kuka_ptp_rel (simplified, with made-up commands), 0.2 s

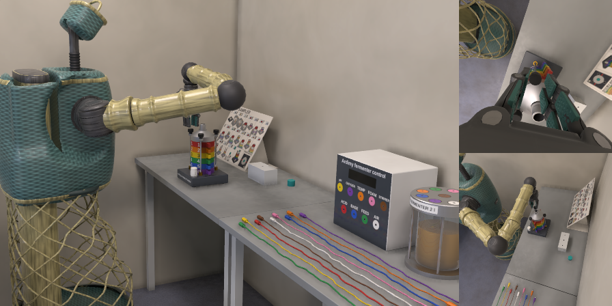R joints 103 34 93 120 -76 -94 -7, 572 -2 268, 0 0 -100, 100 8 0, 30. Torso joints 570. Base. Camera -618 -2487 780, 48 85 -23, 87 -49 2

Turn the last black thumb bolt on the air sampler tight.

PTP_REL {A1 -1.48, A2 -0.13, A3 1.64, A4 -0.06, A5 -0.58, A6 -1.27, A7 -21.74}
